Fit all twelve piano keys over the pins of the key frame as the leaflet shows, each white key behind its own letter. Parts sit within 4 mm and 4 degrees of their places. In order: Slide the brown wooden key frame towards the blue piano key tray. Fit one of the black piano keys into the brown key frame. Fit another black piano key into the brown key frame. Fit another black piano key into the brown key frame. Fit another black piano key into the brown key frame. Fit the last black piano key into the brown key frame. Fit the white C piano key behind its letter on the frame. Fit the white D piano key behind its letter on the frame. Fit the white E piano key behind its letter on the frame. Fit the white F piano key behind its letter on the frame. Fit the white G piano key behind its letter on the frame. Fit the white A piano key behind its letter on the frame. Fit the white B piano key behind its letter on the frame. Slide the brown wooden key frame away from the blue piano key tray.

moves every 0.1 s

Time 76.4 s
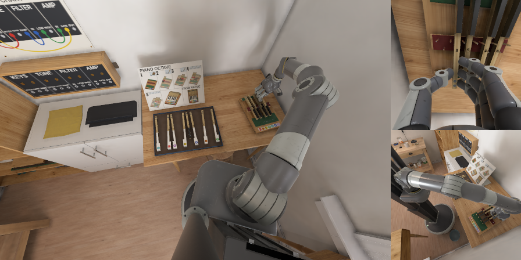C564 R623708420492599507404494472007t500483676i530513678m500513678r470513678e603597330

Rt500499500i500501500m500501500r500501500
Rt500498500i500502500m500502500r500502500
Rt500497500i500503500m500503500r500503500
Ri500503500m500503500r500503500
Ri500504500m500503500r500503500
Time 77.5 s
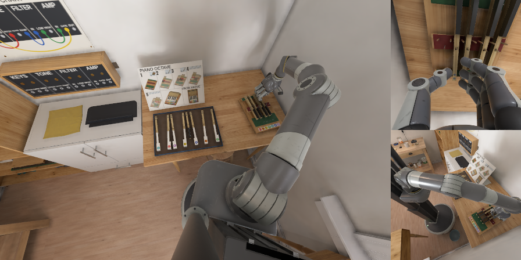C564 R623705420492599507404494472015t500480676i530518679m500518678r470518679e603594329

R478487494499501500500t500504500i500496500m500497500r500497500
R463493490t500504499i500497499m500498499r500497499
R450498486499502500500t500501500i500499500m500499500r500499500e491470495
R440499483499502500500m500499500e486470497
R437499482499502500500e480471500
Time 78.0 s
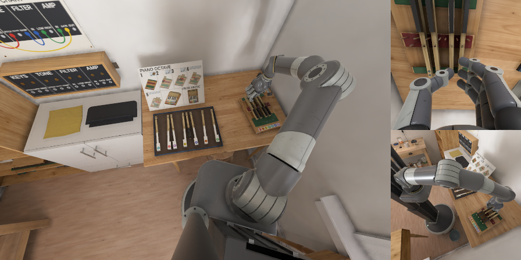C564 R601702414492599507404494474008t500484676i530514678m500515678r470514678e598579327

R435500481498502500500e476474502
R435500481e474478504
R436500482498501500500e472481504
R436499482498502500500e470483505
R436499482498502500500e468485505
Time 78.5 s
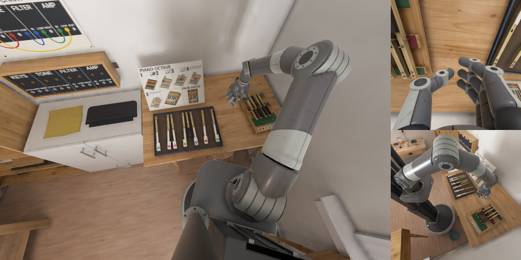C564 R565702405493600504403494478007t500484676i530514678m500514678r470514678e583566329

R435499482498502500500e466487506
R435500482e465490506
R436500482499501500500e464491505
R436500481498502500500e463494505
R436499482498502500500e463495504
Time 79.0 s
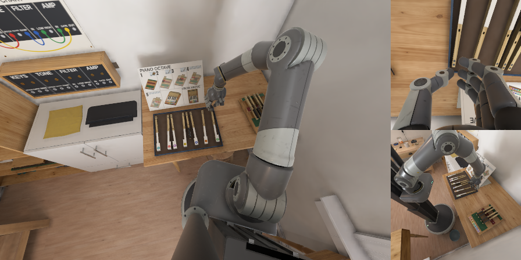C564 R529702395494600502402494481007t500484676i530514678m500514678r470514678e563561332

R436500482499502500500e462498503
R436501482499502499500
R440505482
R445510484499501500500
R459518488
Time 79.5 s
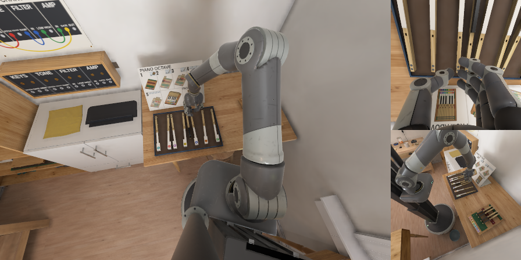C564 R496704386495600500401495485007t500484676i530514678m500514678r470514678e542561334

R474523493499501501500
R488519497
R496510499
R499504499
hold
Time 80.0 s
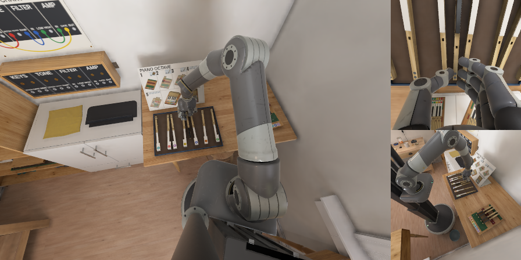C564 R488712384495600499401495486007t500484676i530514678m500514678r470514678e536567337

hold
hold
hold
R500500500
R500503500500500499500
R500505500
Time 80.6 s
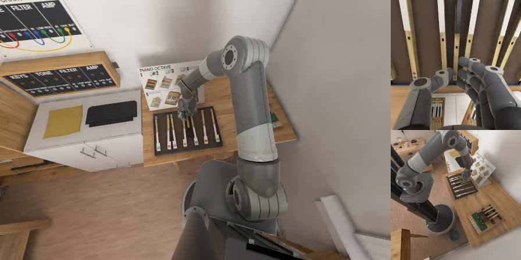C564 R488712384495600499401495486007t500484676i530514678m500514678r470514678e535568337

R500506500
R501506500
R501505499
R500505500
R500505500
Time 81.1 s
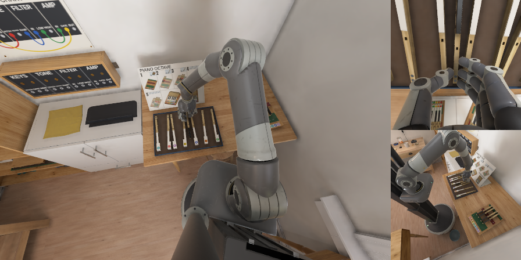C564 R488716383495600499401495486007t500484676i530514678m500514678r470514678e534570339

R500505500
R500505500t500497500i500503500m500503500r500503500
Rt500489500i500511500m500511500r500511500
hold
Rt500490500
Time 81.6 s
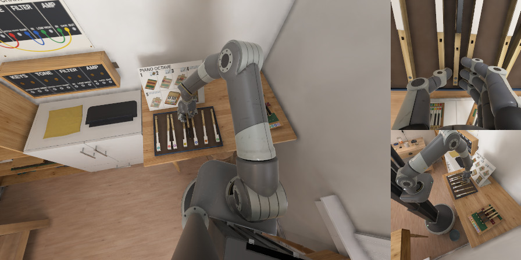C564 R488717384495600499401495486022t500477676i530522678m500522678r470521678e534571339

Rt500495500r500504500
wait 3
R499501500
hold
R499500499
hold
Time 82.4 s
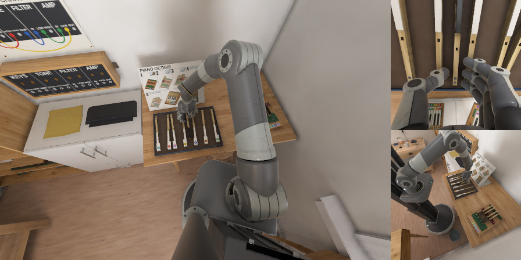C564 R488717383495600499401495486029t500472676i530525678m500525678r470525678e534571339

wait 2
Rt500502500i500498500m500498500r500498500
R500501500t500504500i500496500m500496500r500496500
R501502500
R501504500t500504500i500496500m500496500r500496500
R501505500t500504500i500497500m500497500r500497500
